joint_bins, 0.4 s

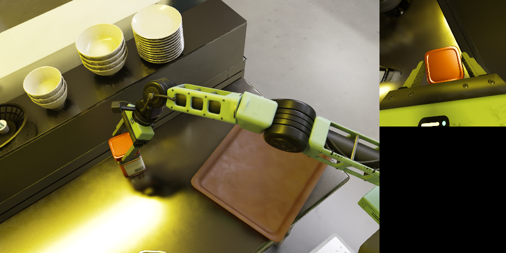R joints -38 65 -13 37 -131 -55 -64, 829 419 1026, 13 65 -75, 98 -19 0, 83. Torso joints 678. Camera 258 512 1918, 47 -27 -84, -57 -82 -5

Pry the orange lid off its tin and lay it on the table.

111 87 143 212 133 172 106 168 128
